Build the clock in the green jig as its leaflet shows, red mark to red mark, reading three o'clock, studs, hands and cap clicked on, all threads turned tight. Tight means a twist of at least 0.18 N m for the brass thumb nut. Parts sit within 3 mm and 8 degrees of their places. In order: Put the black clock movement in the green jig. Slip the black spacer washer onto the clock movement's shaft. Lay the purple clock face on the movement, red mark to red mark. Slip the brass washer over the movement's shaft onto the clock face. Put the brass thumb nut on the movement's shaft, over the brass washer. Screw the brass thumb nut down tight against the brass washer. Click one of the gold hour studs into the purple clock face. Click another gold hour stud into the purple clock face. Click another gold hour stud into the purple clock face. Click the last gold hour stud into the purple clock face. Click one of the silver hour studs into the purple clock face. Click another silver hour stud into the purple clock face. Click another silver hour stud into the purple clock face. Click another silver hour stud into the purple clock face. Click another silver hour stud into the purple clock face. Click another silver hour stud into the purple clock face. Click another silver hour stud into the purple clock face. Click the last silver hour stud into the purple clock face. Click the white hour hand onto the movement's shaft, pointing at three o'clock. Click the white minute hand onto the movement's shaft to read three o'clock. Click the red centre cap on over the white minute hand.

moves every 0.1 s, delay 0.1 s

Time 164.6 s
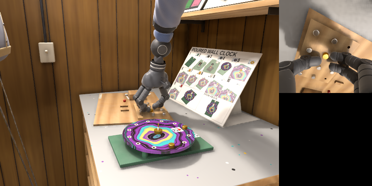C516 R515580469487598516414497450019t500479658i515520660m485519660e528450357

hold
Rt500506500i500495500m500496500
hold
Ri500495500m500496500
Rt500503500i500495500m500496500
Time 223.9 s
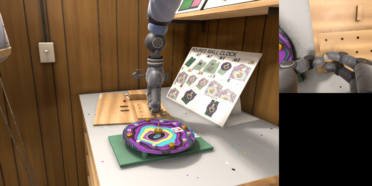C516 R518575454501600503498497600002t500486658i515514661m485508658e527449351

R476483455500488500500e494486457
R474487448499486501500e491490451
R474490447499486501500e489494449
R475494450499486501500e487497451
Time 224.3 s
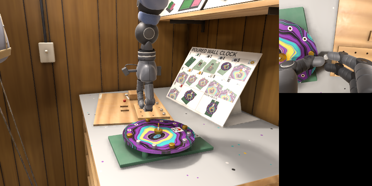C516 R509567435500600503481497598002t500486658i515514661m485508658e524443333

R477499456499488501500e487499459
R482501465499491500500e489501466
R487503476499493500500e491503476
R491505485499495501500e495504483
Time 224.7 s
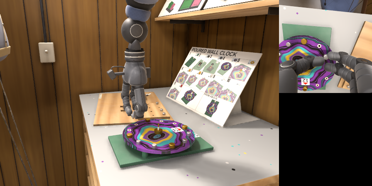C516 R499566415500600503464497593002t500486658i515514661m485508658e519442315

R495505492e497504490
R497505498e499505495
R498503500e500503497
hold
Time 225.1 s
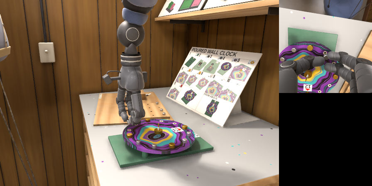C516 R497569411499600503460497591002t500486658i515514661m485508658e517443311

hold
R499499501
hold
hold
hold
